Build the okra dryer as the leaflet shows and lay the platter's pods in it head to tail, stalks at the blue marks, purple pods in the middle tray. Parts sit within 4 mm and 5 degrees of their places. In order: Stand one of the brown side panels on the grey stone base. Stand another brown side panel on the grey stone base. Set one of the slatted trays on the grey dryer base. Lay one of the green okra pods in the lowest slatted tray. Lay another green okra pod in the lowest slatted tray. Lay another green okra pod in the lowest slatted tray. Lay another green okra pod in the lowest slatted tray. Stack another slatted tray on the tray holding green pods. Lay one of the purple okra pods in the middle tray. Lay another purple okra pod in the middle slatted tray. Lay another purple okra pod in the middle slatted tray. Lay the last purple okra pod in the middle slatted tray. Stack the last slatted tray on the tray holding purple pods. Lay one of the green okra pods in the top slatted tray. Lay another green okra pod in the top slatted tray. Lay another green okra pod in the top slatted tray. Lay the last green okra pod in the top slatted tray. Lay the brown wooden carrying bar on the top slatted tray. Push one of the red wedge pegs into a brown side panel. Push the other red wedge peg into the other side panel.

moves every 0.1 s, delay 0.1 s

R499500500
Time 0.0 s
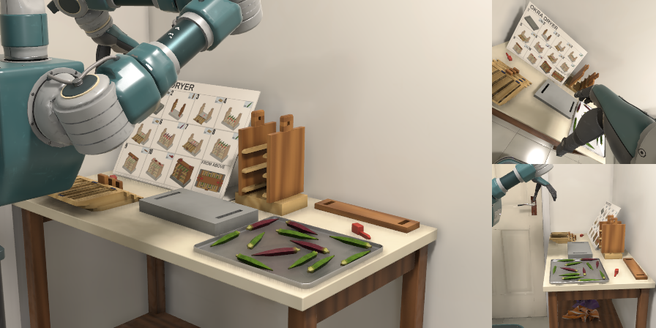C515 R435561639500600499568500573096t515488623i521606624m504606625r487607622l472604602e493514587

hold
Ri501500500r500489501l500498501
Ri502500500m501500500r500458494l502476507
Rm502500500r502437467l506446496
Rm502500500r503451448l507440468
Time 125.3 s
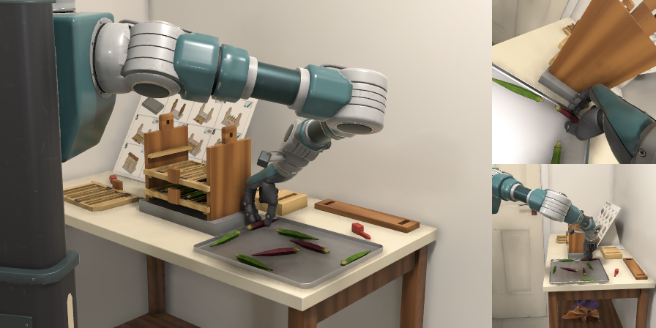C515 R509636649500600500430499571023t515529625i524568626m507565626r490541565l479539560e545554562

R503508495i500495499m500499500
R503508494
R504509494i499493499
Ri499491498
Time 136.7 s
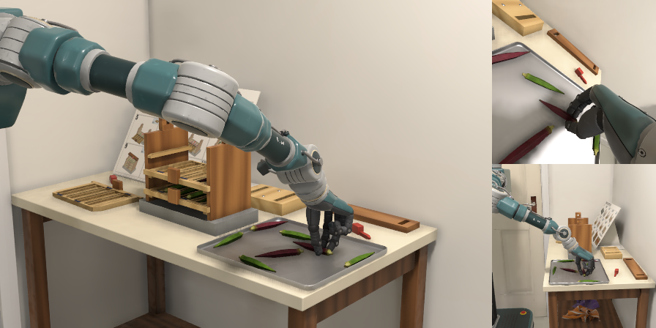C515 R539638611500600500569500573011t515531625i524556626m506557625r490540565l479539559e481549535

Rm500497499r500500497l501501497
Rr500500497l500500498
Rl500500498
Rr500500497l500500498
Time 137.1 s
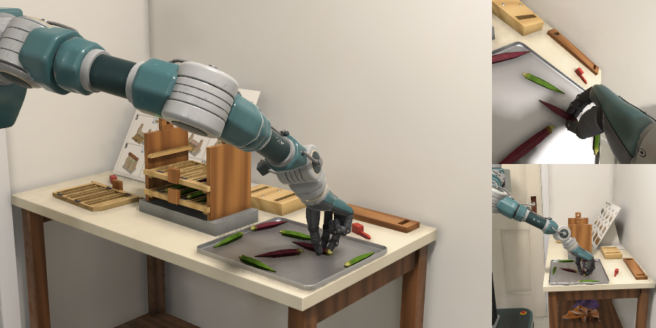C515 R539638611500600500569500573010t514532625i524557625m506557625r490540561l479539555e481549535

R497494500499501500500
R495477502499502500500r500501498l500501498
R488456510499507500500
R477443518497513500500
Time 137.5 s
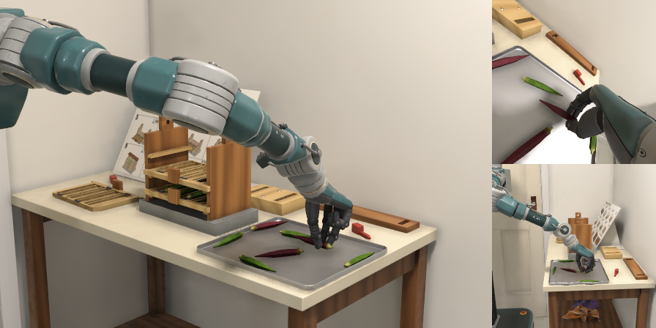C515 R538632611499600499570501571010t514532625i524557626m506557626r491540559l479540553e481548533

R469440526495519500500i499495499m500496498r499501499l500501499
R465442531494524501500
R463445534494526502500e515498529
R461447535494526503500
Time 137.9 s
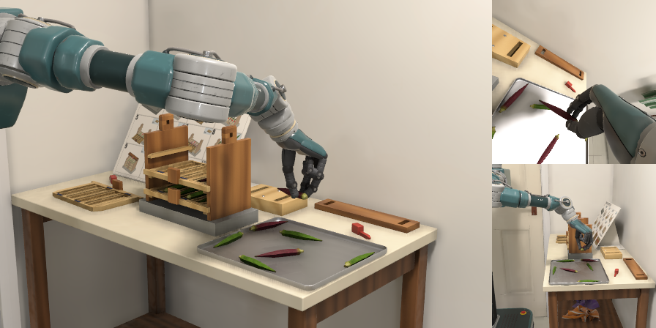C515 R526608622497600493588506548009t515532625i524557626m507557625r490541558l478541552e481544534

R460447535494527504500
R459448535493527506500
R457451537493527507500
R455455538493528508500e511481572
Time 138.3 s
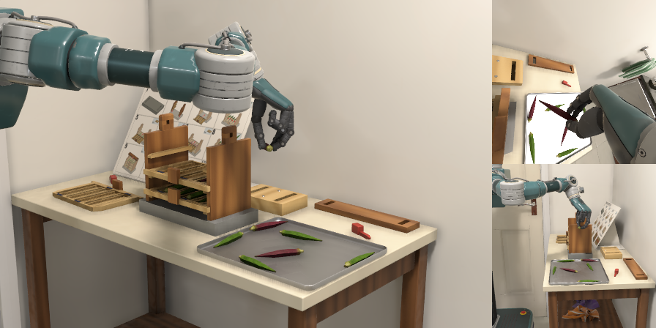C515 R510587636488599488599513510009t515532625i524557626m507557625r490541557l478541552e489543553

R451465541493528509500
R447476543493529510500
R445494543494528511500e490452564
R447511541495528511500e486462555
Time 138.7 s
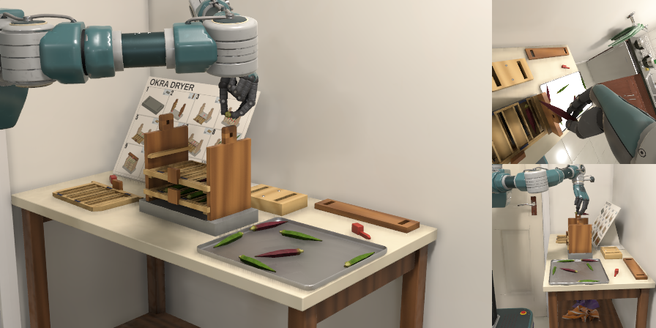C515 R487575656469594489590526464009t515532625i524557626m507557625r490541557l478541552e490527589

R449529539497526512500e484478549
R454541536499524511500e484493545
R460548532500521509500e487512537
R464553528500518508500e489528532
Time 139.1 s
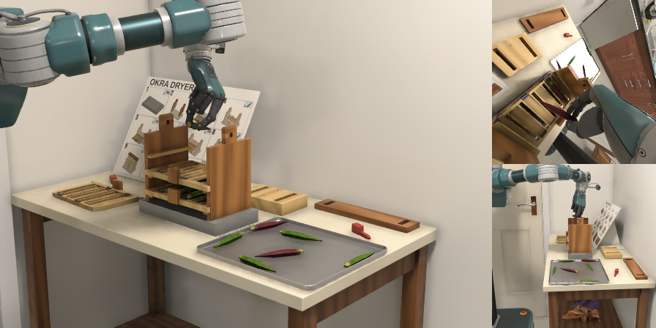C515 R468590671454589500568535436009t515532625i524557626m507557625r490541557l478541552e484524608

R472549521500514506500e491532525
R482539513501508503500e494524515
R490524506t502510497m499496498r500501500
R495511501501501501500
